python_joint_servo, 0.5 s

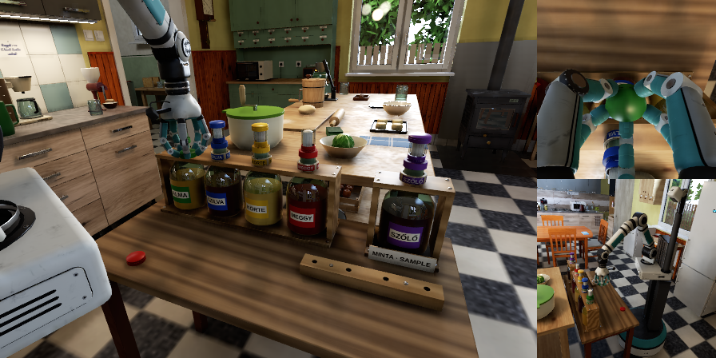R joints -34 25 105 0 49 -22, 494 287 259, 1 0 -100, 56 83 0, 38, tips 0 -28 145, 26 -8 145, 15 22 146, -16 21 146, -26 -9 145. Torso joints 693. Base. Camera 117 -390 491, 65 65 -40, 69 -72 -3
arm.servo_j([-0.585, 0.434, 1.841, -0.007, 0.862, -0.389])
arm.gripper.move(0.038)
arm.move_thumb(0.000, -0.028, 0.145)
arm.move_index(0.026, -0.008, 0.145)
arm.move_middle(0.015, 0.022, 0.146)
arm.move_ring(-0.016, 0.021, 0.146)
arm.move_little(-0.026, -0.009, 0.145)
torso.move(0.693)
base.move(0.000, 0.000, 0.000)

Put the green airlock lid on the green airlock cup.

arm.servo_j([-0.665, 0.549, 1.457, -0.004, 1.130, -0.312])
arm.gripper.move(0.024)
arm.move_thumb(0.000, 0.010, 0.116)
arm.move_index(-0.022, 0.007, 0.099)
arm.move_middle(-0.015, -0.020, 0.096)
arm.move_ring(0.015, -0.020, 0.096)
arm.move_little(0.021, 0.007, 0.100)
